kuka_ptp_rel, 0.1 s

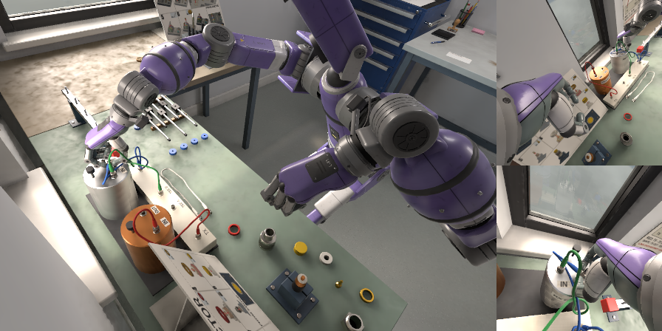R joints 140 15 -111 53 -93 54 -125, 754 -79 148, 2 14 -99, 99 -15 0, 4, tips 17 33 107, 18 59 108, 6 43 74, -10 40 66. L joints 139 73 -61 110 95 -92 34, 474 289 317, -2 -14 -99, -99 14 0, 13, tips 17 -27 106, 17 -67 107, 7 -44 74, -10 -40 66. Torso joints 280. Base. Camera 713 503 720, -38 -57 -73, -88 45 11

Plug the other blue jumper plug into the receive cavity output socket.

R: GRIP(0.0)
R: SET_thumb({thumb_x 0.9, thumb_y 8.8, thumb_z -2.8})
R: SET_index({index_x 2.1, index_y -7.3, index_z -3.7})
R: SET_middle({middle_x 0.1, middle_y -0.2, middle_z -2.4})
